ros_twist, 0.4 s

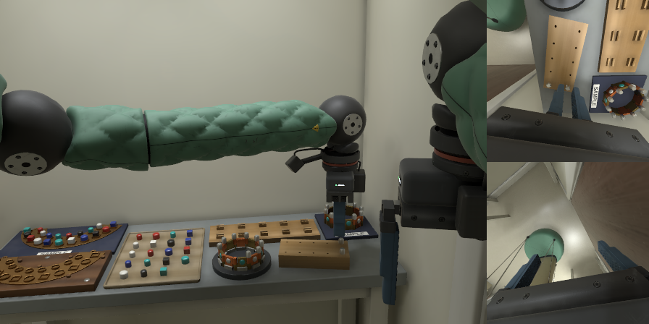R 354 -413 1017, 0 0 -100, 0 -100 0, 110. L 754 -287 882, 0 0 -100, 100 6 0, 15. Base. Camera -13 -324 1256, 92 26 -30, 26 -96 -6

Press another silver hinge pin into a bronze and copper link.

right_twist: {linear: {x: -0.001, y: 0.001, z: 0.001}, angular: {x: 0.00, y: 0.00, z: 0.00}}
right_gripper: {position: 0.110}
left_twist: {linear: {x: 0.001, y: -0.009, z: -0.009}, angular: {x: 0.00, y: 0.00, z: 0.08}}
left_gripper: {position: 0.015}
cmd_vel: {linear: {x: 0.000, y: 0.000}, angular: {z: 0.000}}
